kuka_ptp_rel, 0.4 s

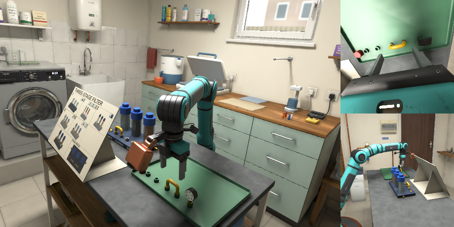R joints -64 27 63 2 95 27, 419 767 962, -8 -6 -99, -61 79 0, 79. Base. Camera 528 1410 1378, -13 -94 -31, -99 11 7

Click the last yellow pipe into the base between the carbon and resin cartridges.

PTP_REL {A1 -0.04, A2 0.10, A3 0.10, A4 0.00, A5 -0.19, A6 0.03}
